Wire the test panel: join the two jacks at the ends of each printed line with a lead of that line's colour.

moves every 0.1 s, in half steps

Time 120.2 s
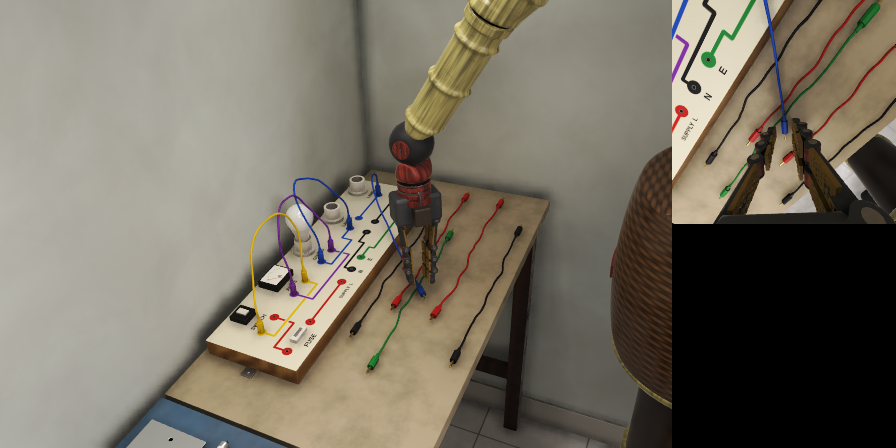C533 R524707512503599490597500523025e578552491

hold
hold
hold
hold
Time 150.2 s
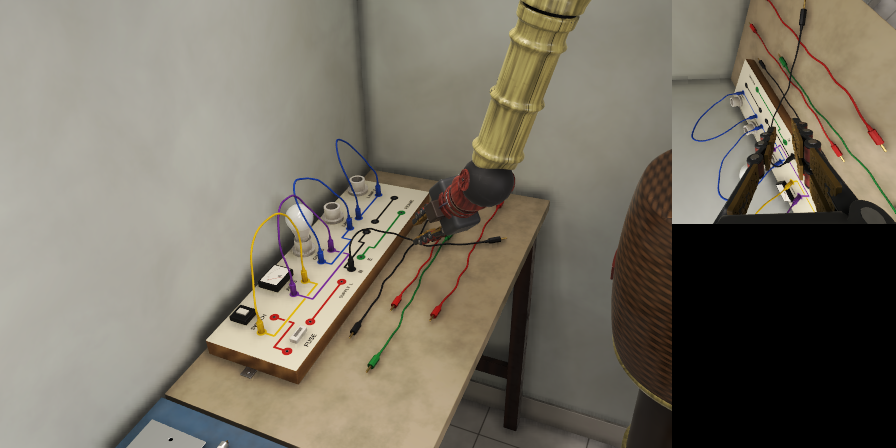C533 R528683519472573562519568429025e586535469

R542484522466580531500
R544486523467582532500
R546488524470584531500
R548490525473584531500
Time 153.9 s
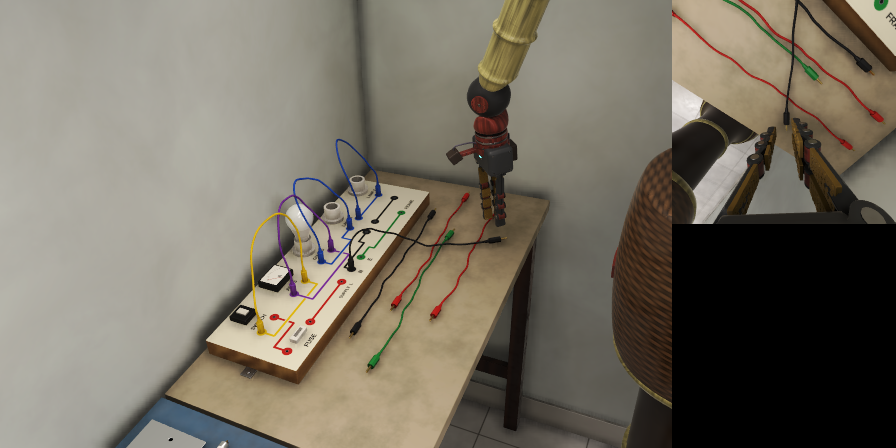C533 R569700548511599501481501598025e594535513

R493558505502508501500
R496540502502504501500
R501518498502502501500
hold
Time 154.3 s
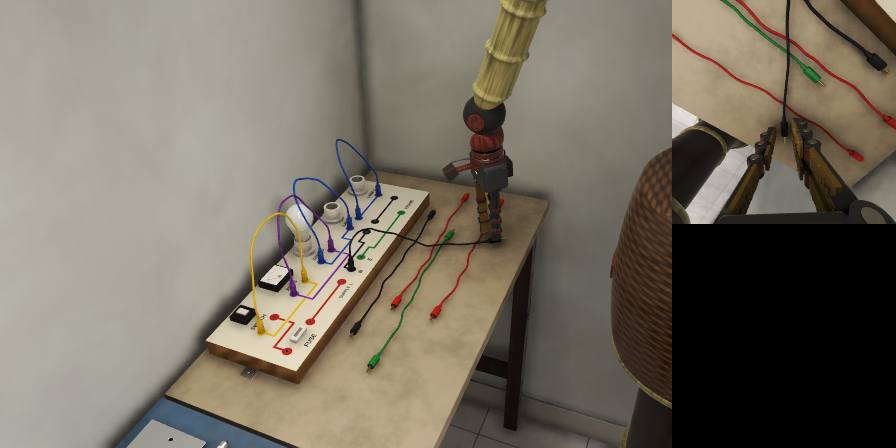C533 R568708549511599501484500599025e590543516

hold
hold
hold
R500500500
R503504499
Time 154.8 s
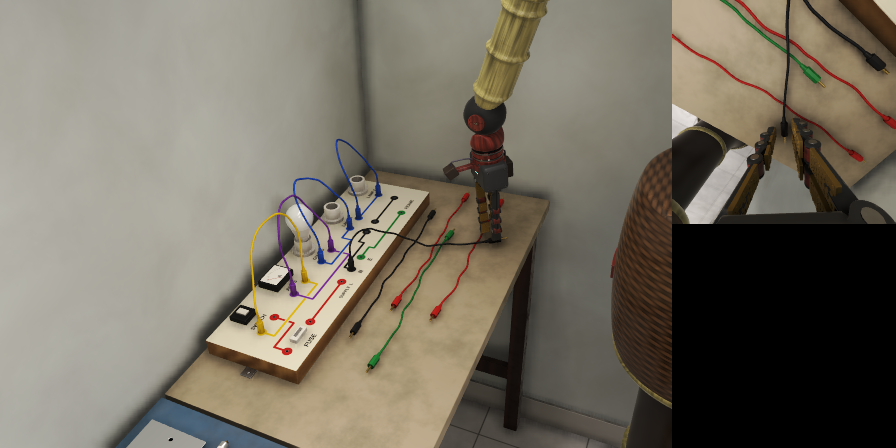C533 R568708549511599502483500599025e590544516

R503508499501500503500
R503508499
R503508499
R501508498
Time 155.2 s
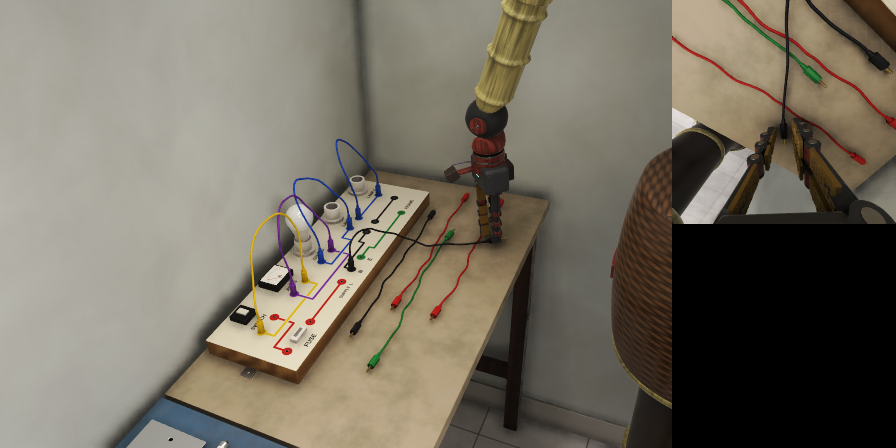C533 R568710550510600502483500599025e590545517

R501510498
R501510498
R501510498
R502508497
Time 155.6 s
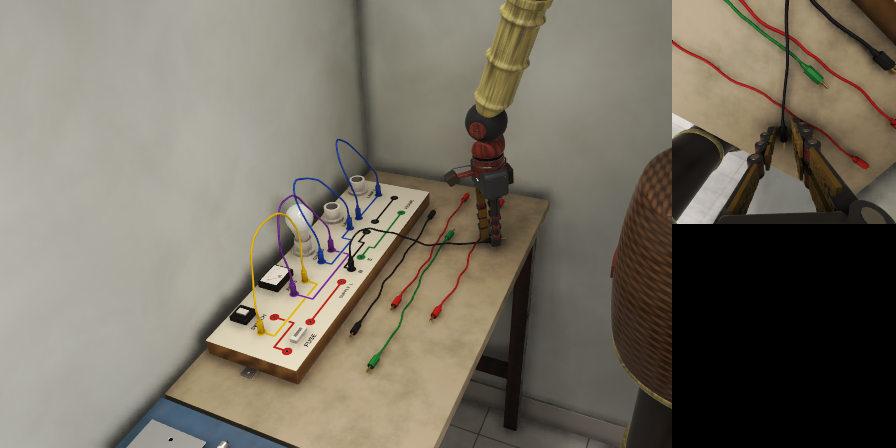C533 R568712550509600502484499599025e590547518

R502496497
hold
hold
hold
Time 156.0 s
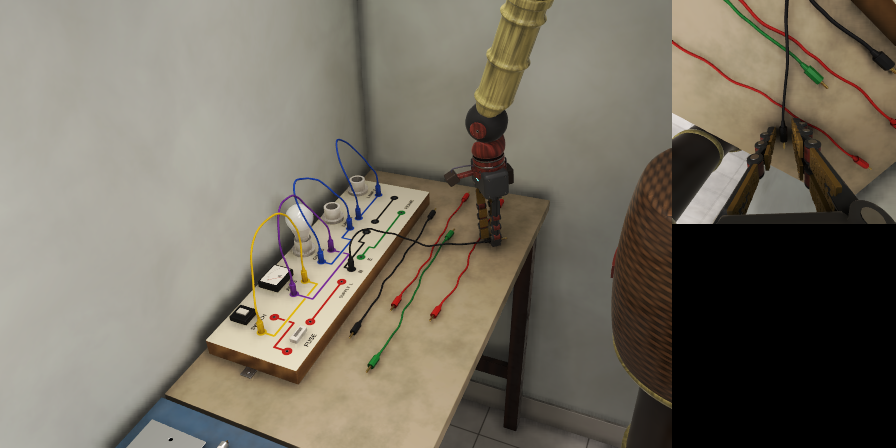C533 R568712550509600502484499599025e590547518

hold
hold
R502498497500500500475
hold
hold
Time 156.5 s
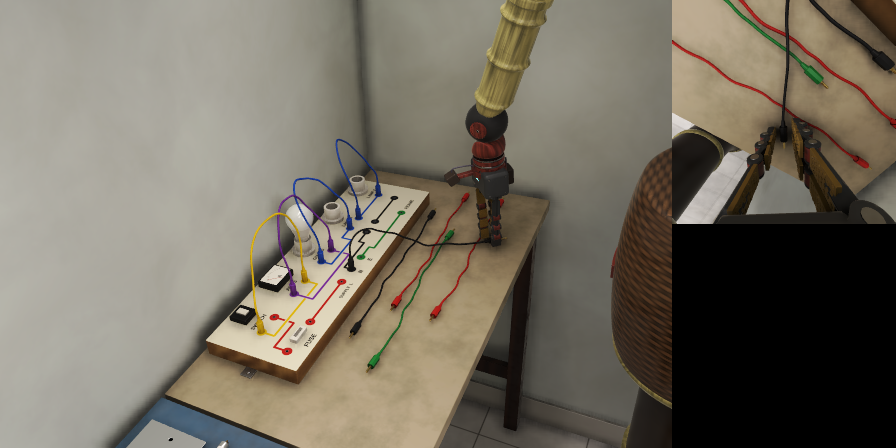C533 R568712550509600502484499599026e590547518

hold
hold
hold
hold
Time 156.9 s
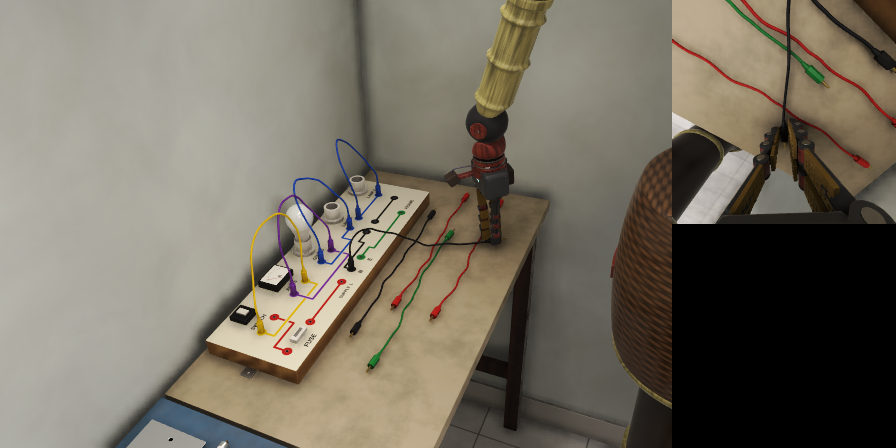C533 R568712549509600502484500599013e590547518

hold
hold
hold
hold
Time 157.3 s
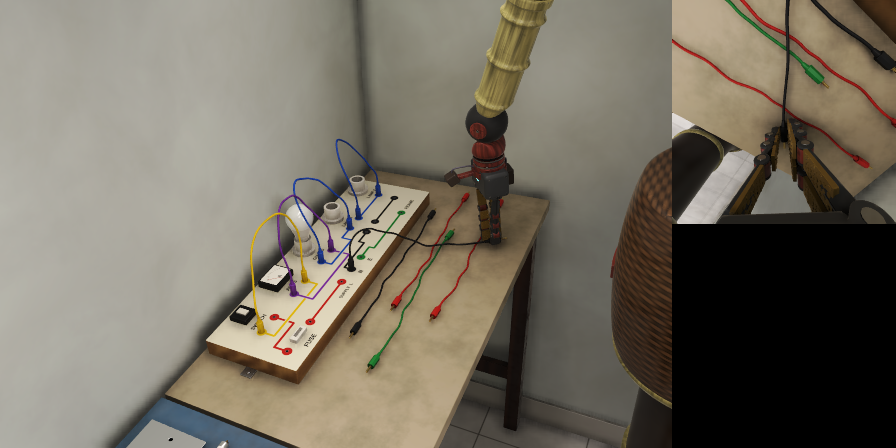C533 R568712549509600502484500599012e590547518

hold
R501474498
R496450500498500503500
R472428500497498517500
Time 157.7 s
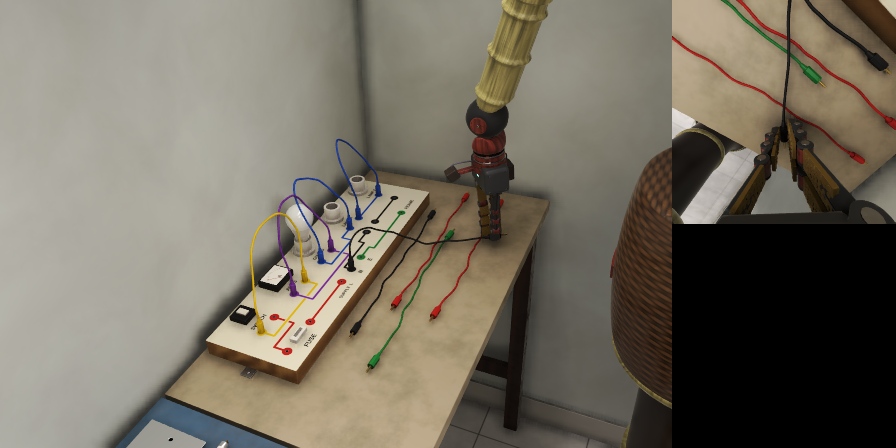C533 R568708550508600502483500599012e591543517

R453422498494498531500
R440434500493498540500
R436452502492498542500
R434466501491500543500
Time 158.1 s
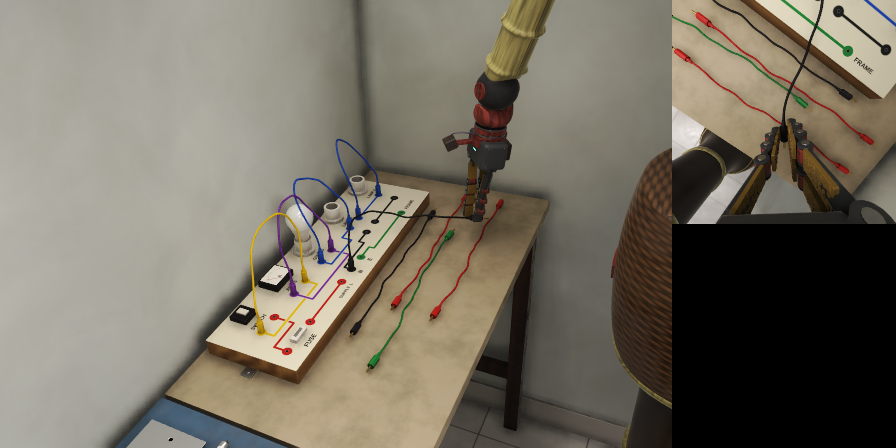C533 R557696549485599497482500598012e598534514

R427468502491502551500
R424472500491504555500
R425478498492510560500
R432484497492516560500e532562493
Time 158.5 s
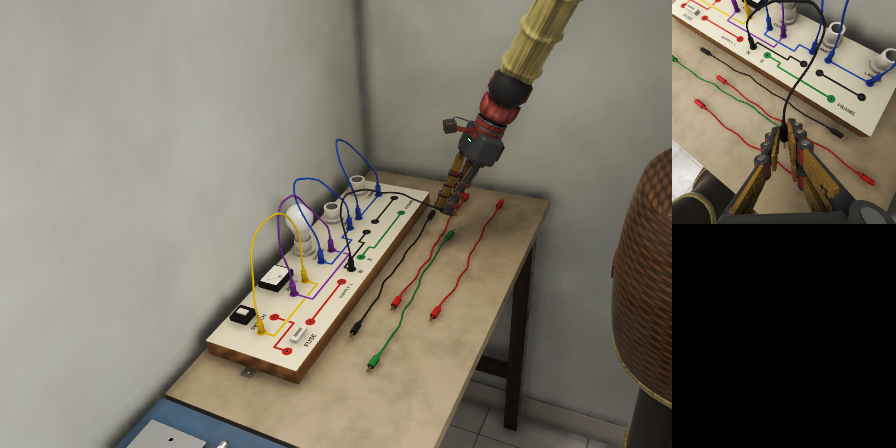C533 R542691549452587492485501599012e608543508

R440492495497520561500
R446500497499526557500
R456506493502530557500
R459508495504534553500e472564528
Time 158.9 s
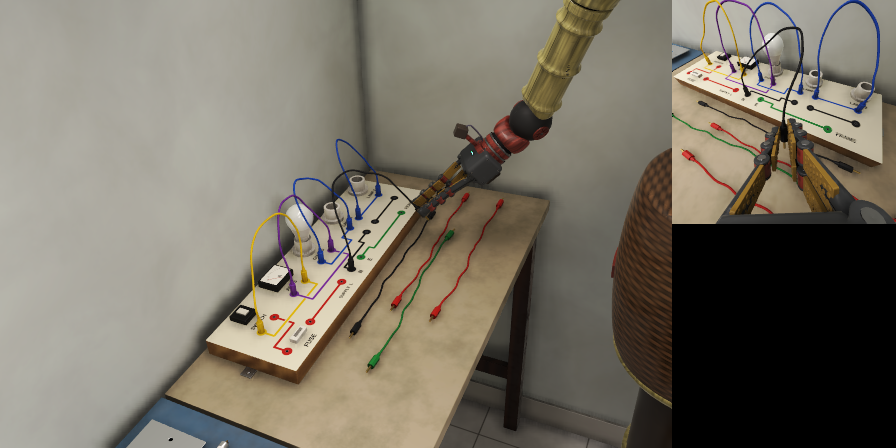C533 R530690549422562501502500600012e611554508

R458512496508536553500
R453514498509536552500e440590523
R442516503512532547500
R431516511514528540500
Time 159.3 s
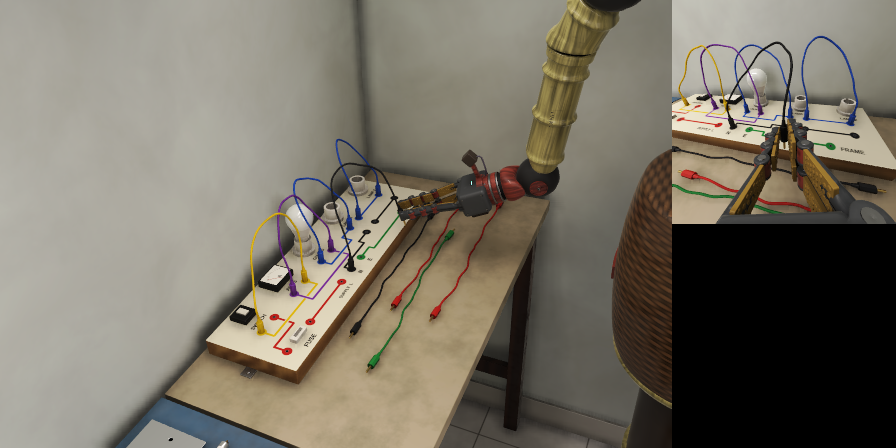C533 R520694549408532524525500597012e601570512

R425512517512522535500
R426512519508514526500
R435514520505508515500e437556512
R451514516503504506500
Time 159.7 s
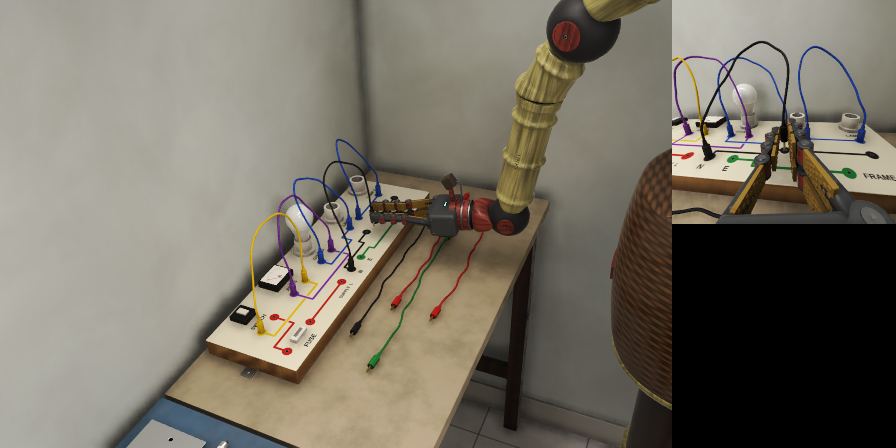C533 R505697554407513536536499593012e590587510

R475512506501502503500
R492502502
hold
hold
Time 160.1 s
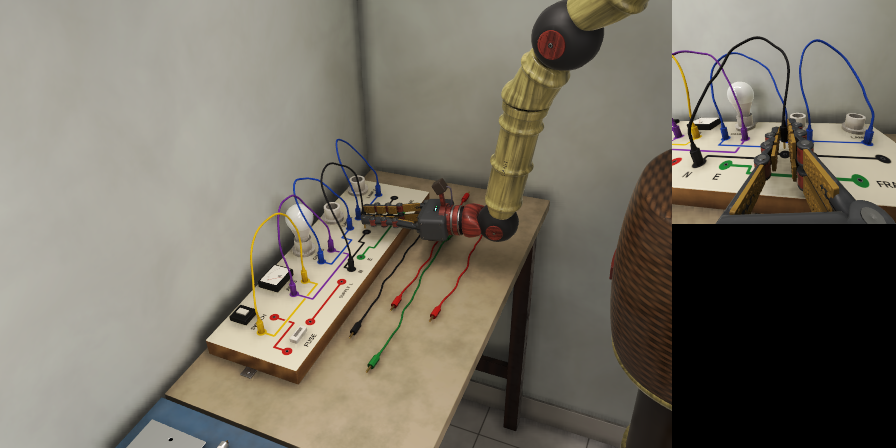C533 R502699555408511536537499593012e586589511

hold
hold
hold
R504500498501500503500
